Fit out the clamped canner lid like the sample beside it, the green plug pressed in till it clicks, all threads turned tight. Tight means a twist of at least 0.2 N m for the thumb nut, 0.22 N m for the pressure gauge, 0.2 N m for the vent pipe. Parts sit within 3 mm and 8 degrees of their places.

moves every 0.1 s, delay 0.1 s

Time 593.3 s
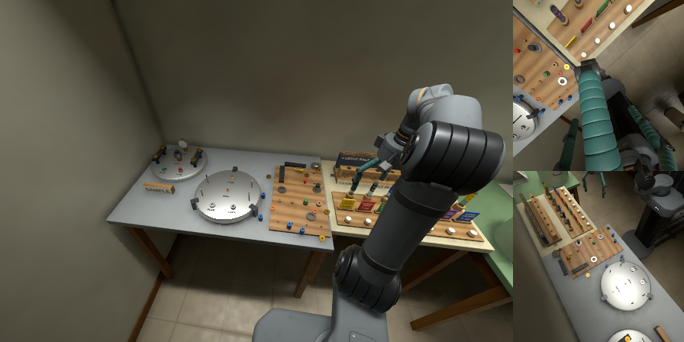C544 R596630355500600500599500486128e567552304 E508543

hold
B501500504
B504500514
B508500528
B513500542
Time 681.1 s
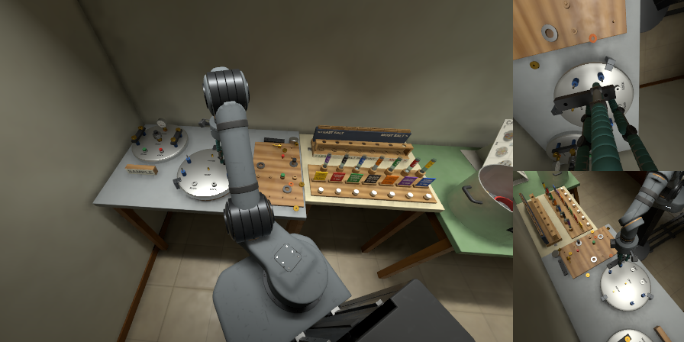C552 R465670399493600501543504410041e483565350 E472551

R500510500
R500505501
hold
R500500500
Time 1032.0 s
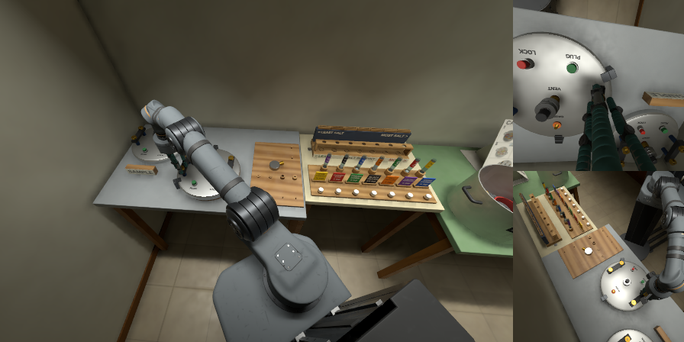C552 R411687399500600500435500424034e450602357 E472551

R500501500500442500500
R500500499500442500500
R500499500500442500500
R500500500500442500500
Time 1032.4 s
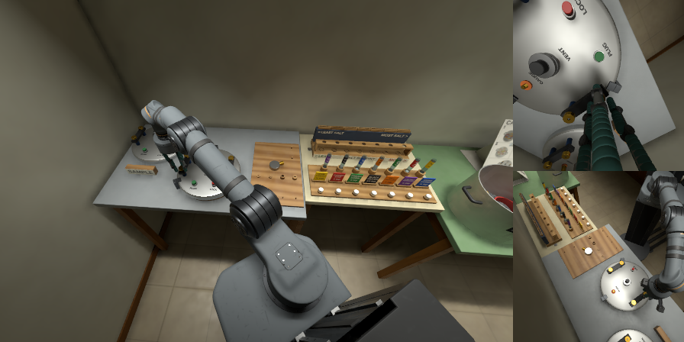C552 R410687399500600500526500403034e451602358 E472551

R500501500499441500500
R500500500499441500500
R500500500500442500500
R500500500500442500500
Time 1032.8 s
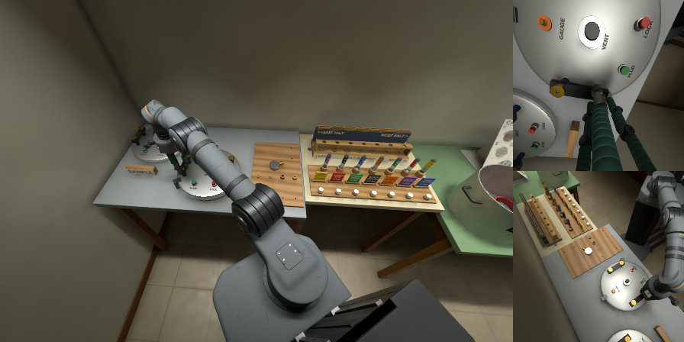C552 R410687399500600500590500457033e451603358 E472551

R500500500500442500500
R500500500500442500500
R500500500500442500500
R500500500499442500500
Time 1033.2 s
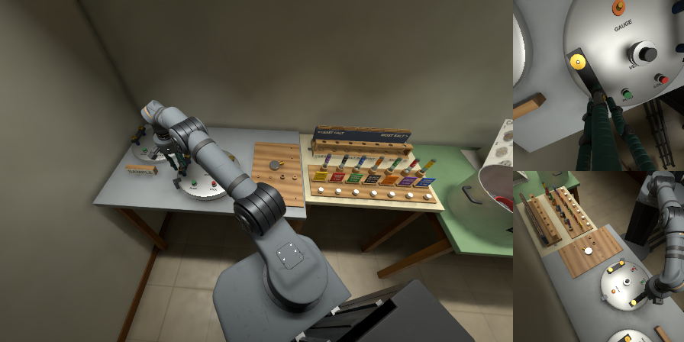C552 R410687399500600500591500541033e452603358 E472551

R500500500499441500500
R500500500500441500500
R500500500500441500500
R500500500500442500500
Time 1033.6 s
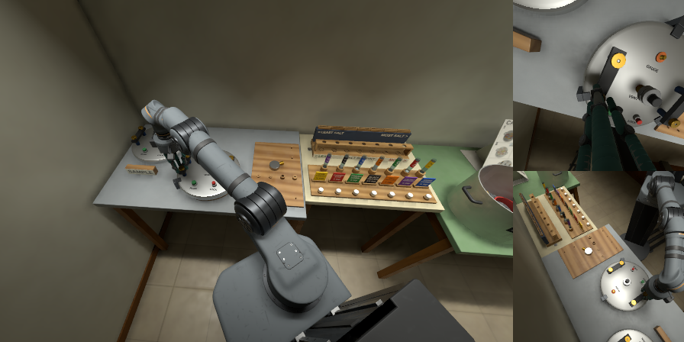C552 R410687399500600500528500596033e452604358 E472551

R500500500500442499500
R500500499500442499500
R500500499500442500500
R501500500500441500500
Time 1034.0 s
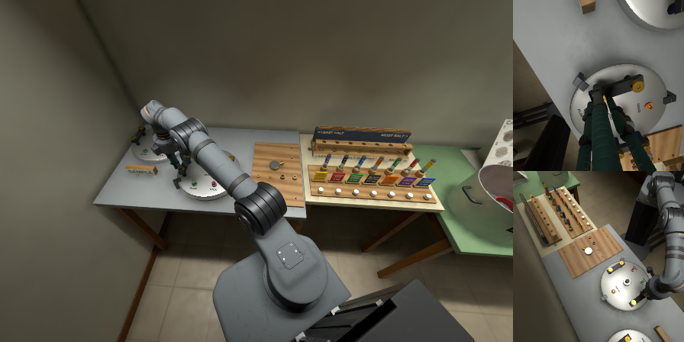C552 R410687399500600500445500584033e452604358 E472551

R501500500499441500500
R499500500499442500500
R499501500500446500481
R500500500501465500500
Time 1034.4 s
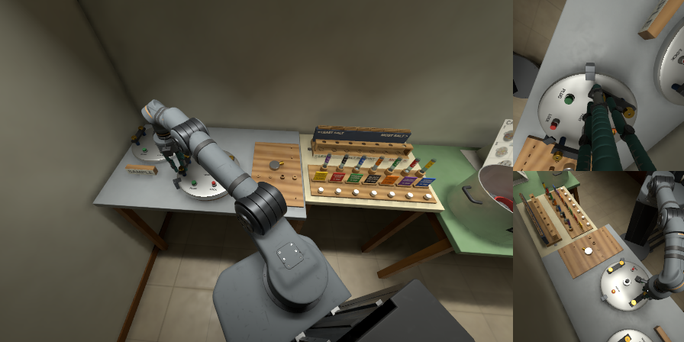C552 R410687399500600500401500515033e452604359 E472551

hold
R500500500
hold
hold
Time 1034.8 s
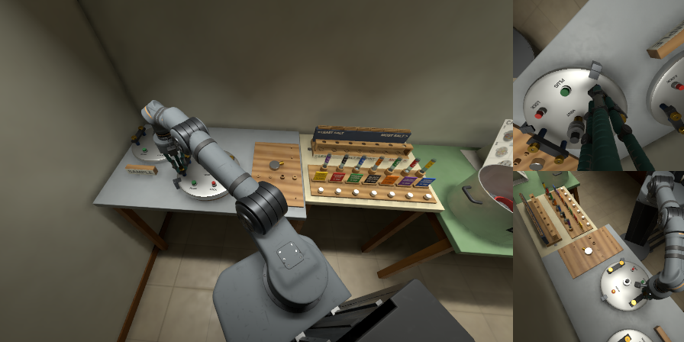C552 R410687399500600500400500504025e452604359 E472551

R500500500500504500500
R500500500500524500500
R500500500500545500500
R500500500500556500500e500503501
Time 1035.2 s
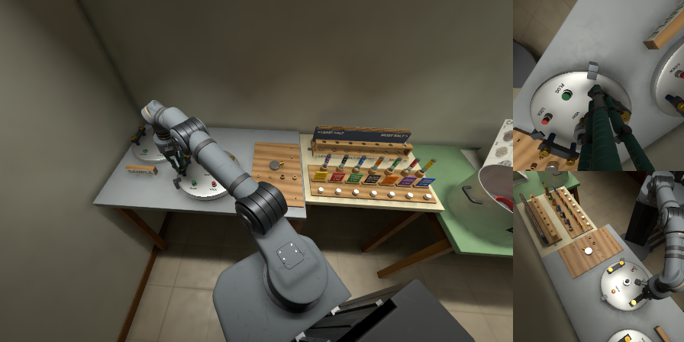C552 R410687399500600500407500537024e452604358 E472551

R500500500500558500500
R500500500500558500500
R500500500500559500500
R500500500500559500500
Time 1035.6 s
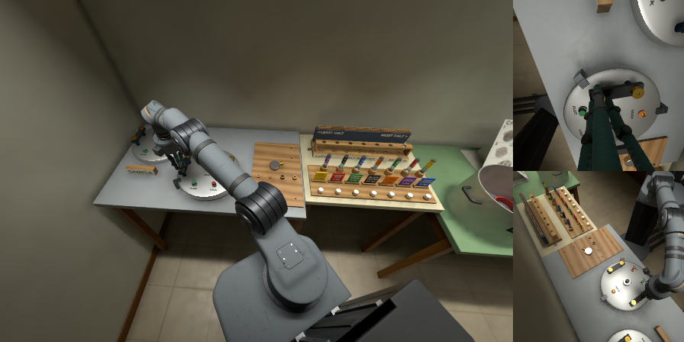C552 R410687399500600500457500591024e452605359 E472551

R500500500500558500500
R500500500500558500500e501501500
R500500500500558500500
R499500500500559500500
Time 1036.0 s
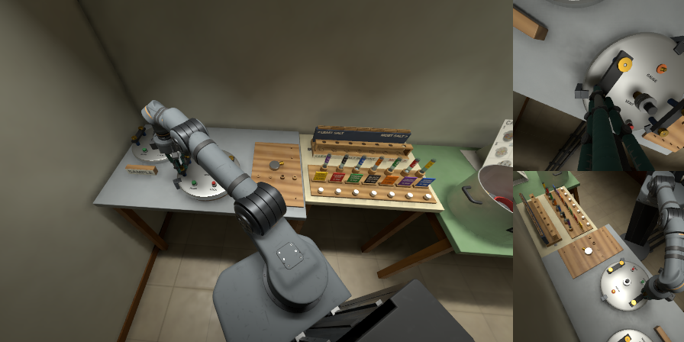C552 R410687399500600500551500586024e452605359 E472551

R499500500501559500500
R499500500501558500500
R499500500500558500500e501501500
R499500500500558500500
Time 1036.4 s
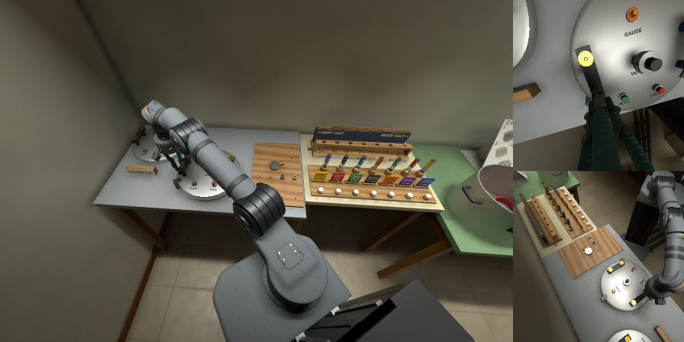C552 R410687399500600500596500527024e451604358 E472551

R499500500501558500500
R499500500501559500500
R499500500501559500500
R500500500501558500500
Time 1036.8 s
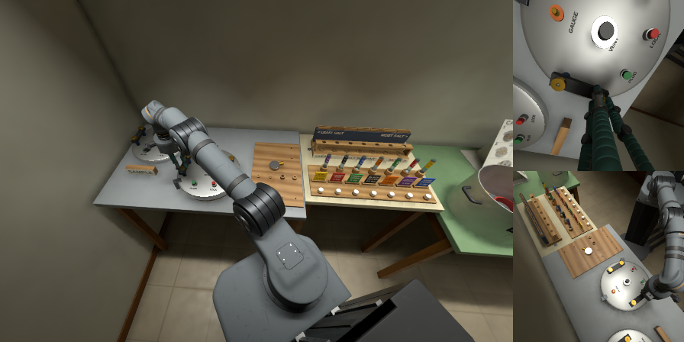C552 R410687399500600500577500436024e451604358 E472551

R500500501501558500500
R500500501500559500500
R500500501500559500500
R500500500500558500500
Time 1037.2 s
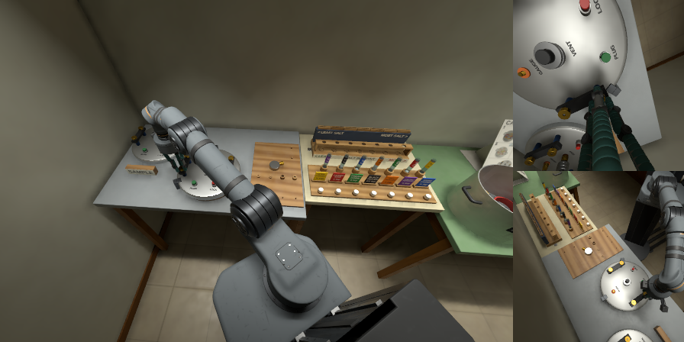C552 R410687399500600500512500401024e451603358 E472551

R500500500500558500500e500500501
R500500500500559500500
R500500500500555500500
R500500500500534499500
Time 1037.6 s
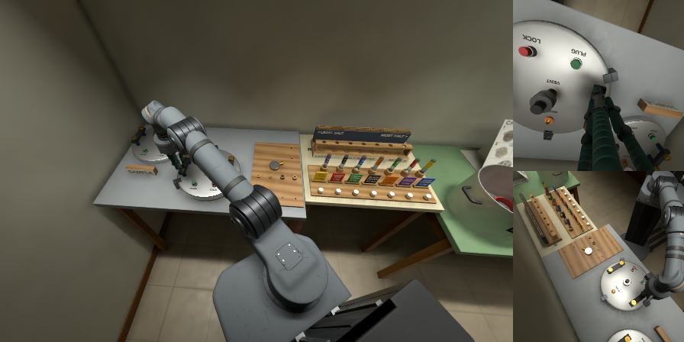C552 R410688399500600500426500433024e450602357 E472551

R500500500500512499500
R500500500500502500500
hold
hold
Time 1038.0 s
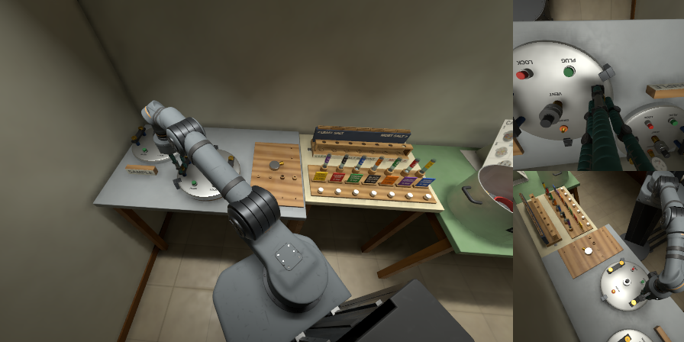C552 R410688399500600500419500441024e450603357 E472551

R500500500500500500510
R500500500500500500509
hold
hold
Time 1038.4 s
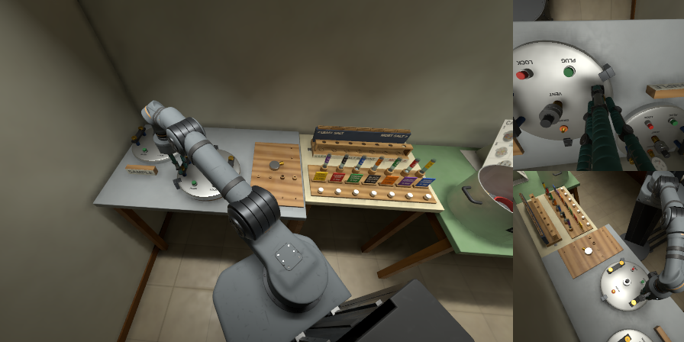C552 R410688399500600500419500441033e450603357 E472551

R500500500500496500500
R500500500500477500500
R500500500500456500500
R500500500500445500500
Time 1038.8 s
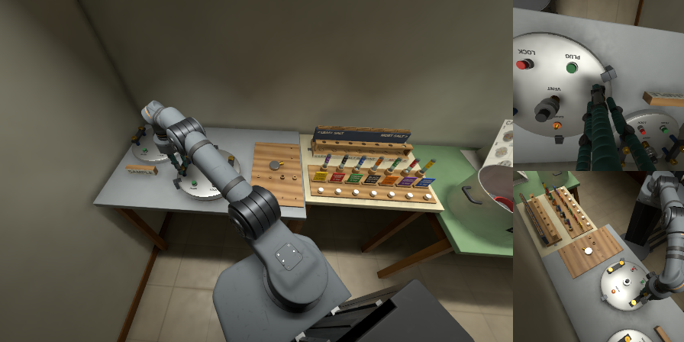C552 R410688399500600500434500425033e450603357 E472551

R500500500500442500500
R500500500500443500500
R500500500500443500500
R500500500500443500500
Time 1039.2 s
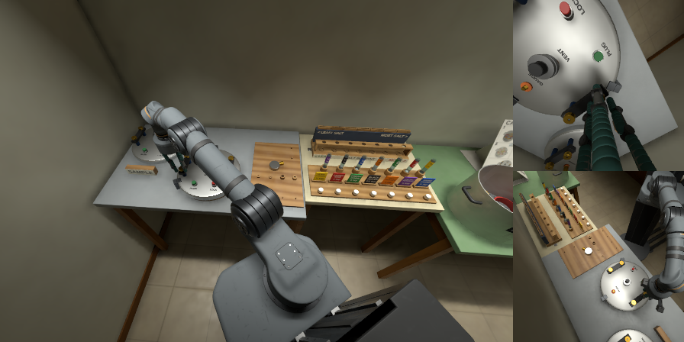C552 R410688399500600500513500401033e451603358 E472551

R500500500499442500500
R500500500499443500500
R500500501500443500500
R500500500500443500500
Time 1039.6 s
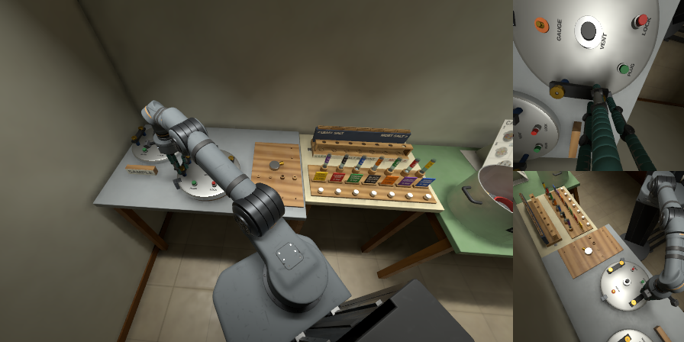C552 R410688399500600500588500453033e451604358 E472551

R500500500500443500500
R500500500499443500500
R500500500499443500500
R500500500500443500500
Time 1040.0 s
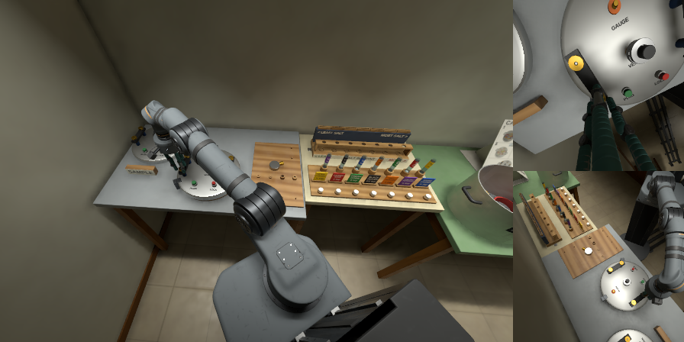C552 R410687399500600500594500535033e452605358 E472551

R500500499500443500500
R500500499500443500500
R500501500500447500482
R501500500500466500500
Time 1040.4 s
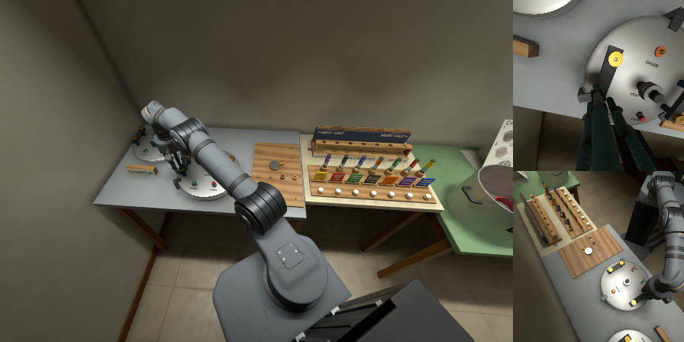C552 R410687399500600500546500589033e452604358 E472551

R500500500
R500500500500498500500
hold
hold
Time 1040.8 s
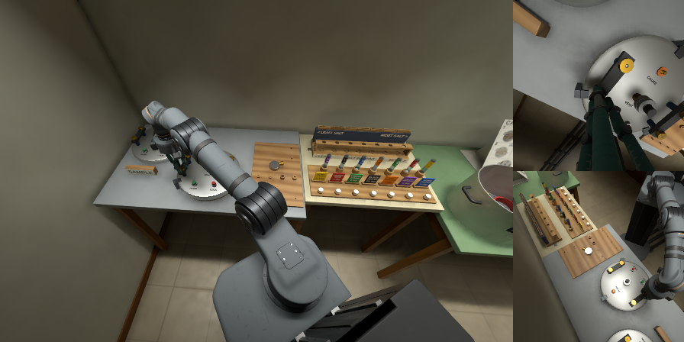C552 R410688399500600500527500596025e452604359 E472551

R499500500500504500500
R499500500500522500500
R499500500500541500500
R499500500500550500500e500504501
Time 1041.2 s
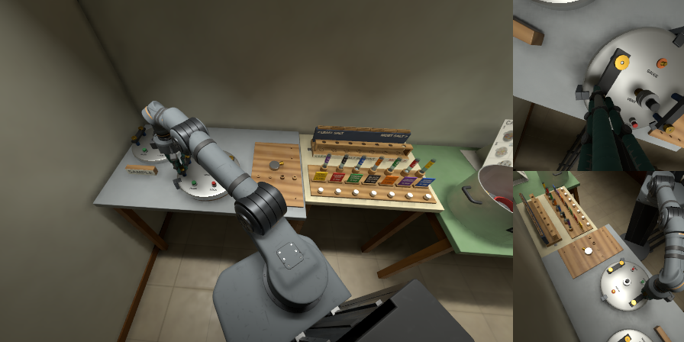C552 R410688399500600500555500584024e452604358 E472551

R499500500500552500500
R499500500500553500500
R499500500500553500500
R499500500500552500500
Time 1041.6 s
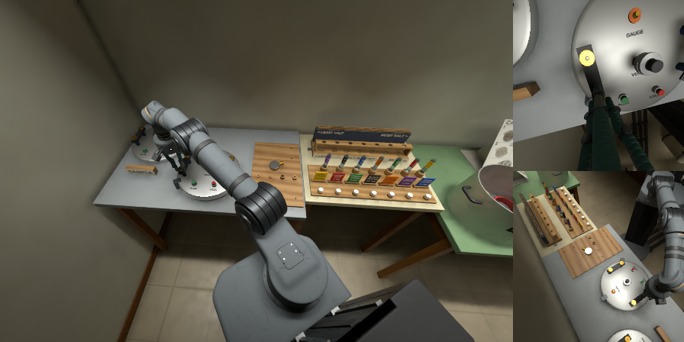C552 R410688399500600500598500522024e452605359 E472551

R499500500500552500500
R499500501500553500500
R499500501500553500500
R500500501501553500500
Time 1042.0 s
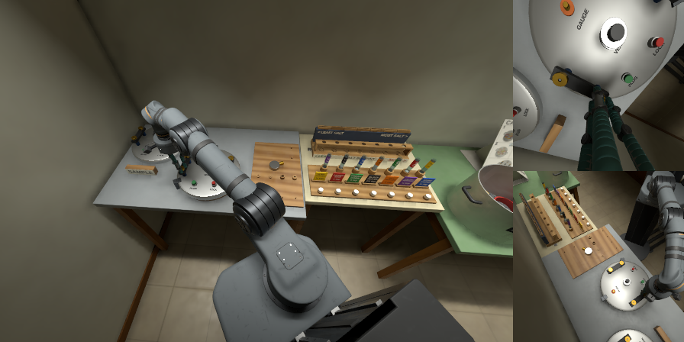C552 R410688399500600500590500456024e451604359 E472551

R500500500501551500500
R500500500500544500500
R500500500500537500500
R500500500500533500500e501502501
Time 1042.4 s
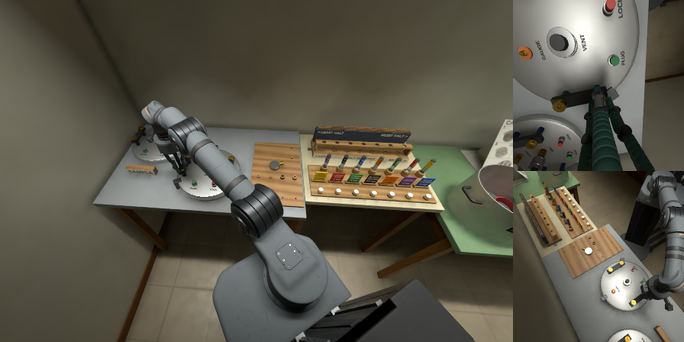C552 R410688399500600500541500409024e451603358 E472551

R500500500500533500500
R500500500500533500500
R500500500500534500500
R500500500500534500500
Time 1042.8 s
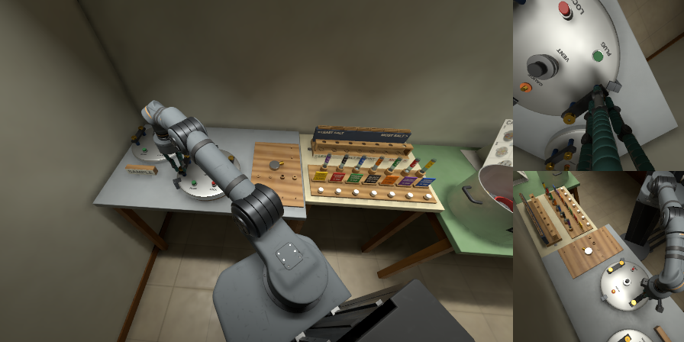C552 R410687399500600500490500401024e451603358 E472551

R500500500500532500500
R500500500500521500500
hold
hold
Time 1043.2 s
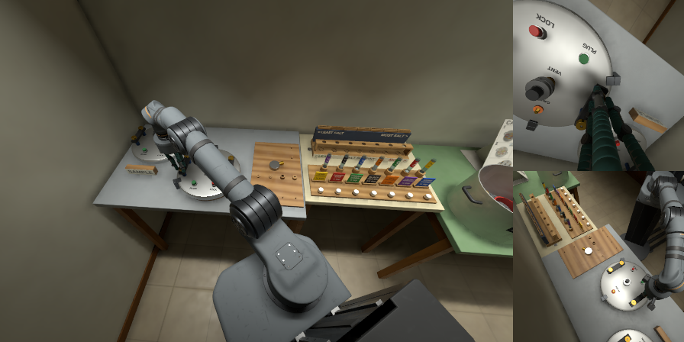C552 R410687399500600500462500408024e450603358 E472551

R500500499500502500511
hold
hold
hold
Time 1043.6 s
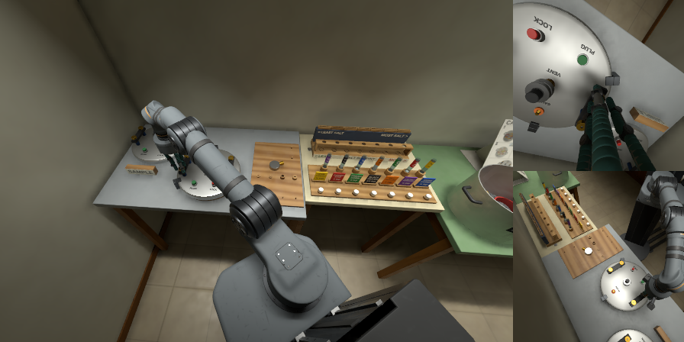C552 R410687399500600500460500408034e451602357 E472551

hold
hold
hold
R501489500500499499500
R504478501499498498506
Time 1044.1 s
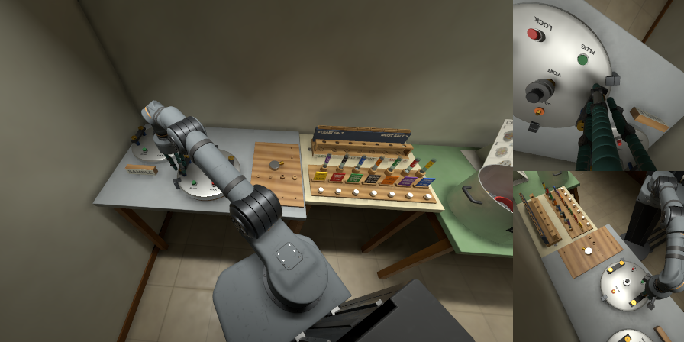C552 R411686399501600500461500408036e451602357 E472551

R517476504499496495500
R532482507498494492511
R545487509497493490500
R552491510497492489506
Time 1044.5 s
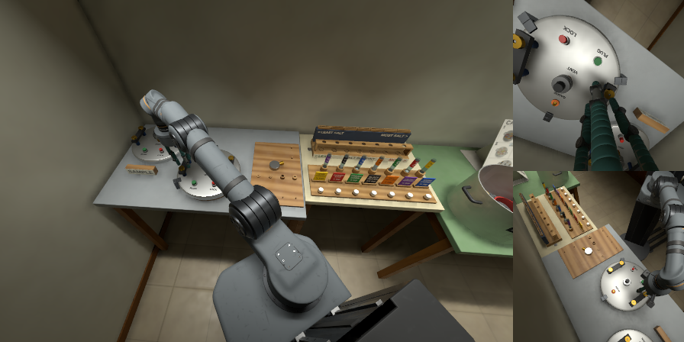C552 R422677402510599498468501405047e453600359 E472551

R556495511496492489500
R556498510496492489507
R556501510495492488500
R555502510495491488508
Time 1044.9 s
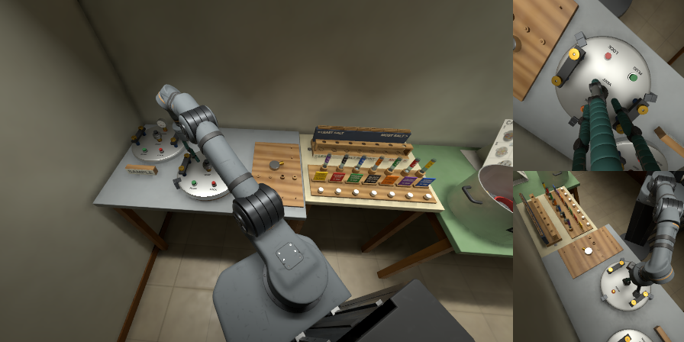C552 R442676406524597495478501402057e459596362 E472551

R555503511495491488500
R555503511494492489508
R555505510494492489500
R554506510494492489507
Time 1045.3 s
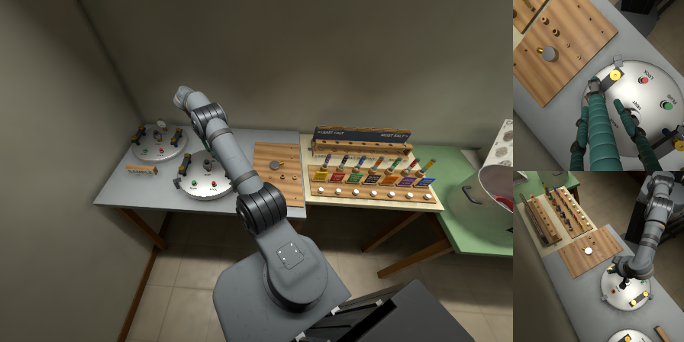C552 R469678411542590491492494401068e468598368 E472551

R554507510494492488500
R554508510493493489505
R553509510493493489500
R553510511493493490500
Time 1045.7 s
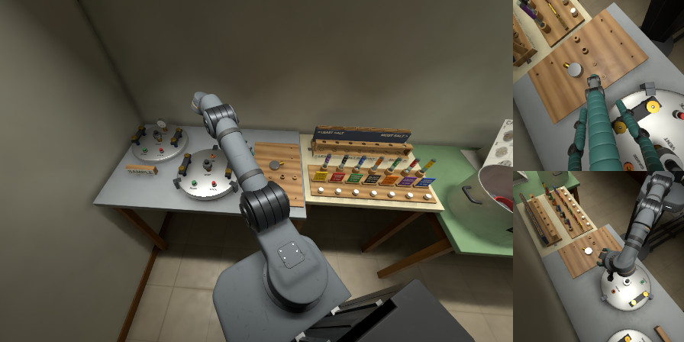C552 R492681415557581488501485401077e475603374 E472551

R552513510493493490500
R550515509493494490500
R544517508494495491500
R536518507495495493500
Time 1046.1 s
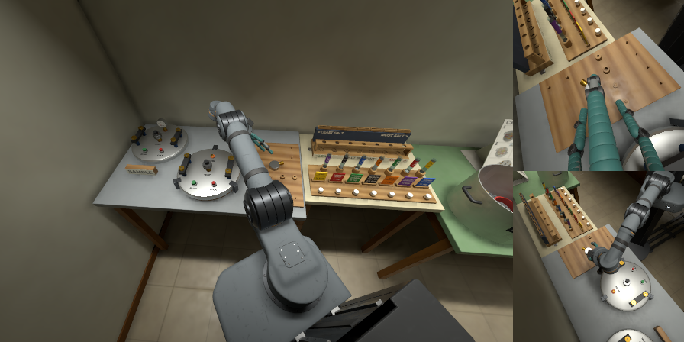C552 R511686419567572486507475403077e480610378 E472551

R525518504496496495500
R513516501498498497500
R506510500
R502505500500499499500
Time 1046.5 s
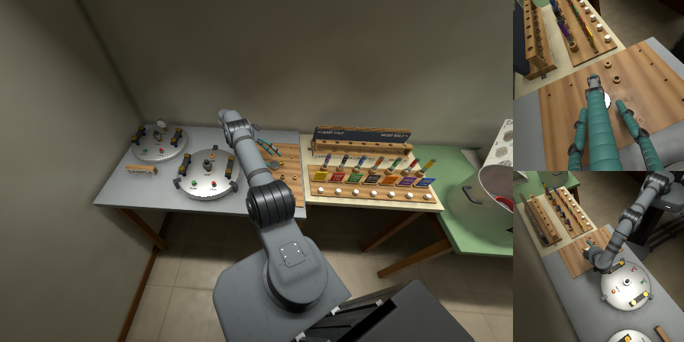C552 R521693420573567485509469405077e485620380 E472551

hold
hold
hold
R500500500
R501501500
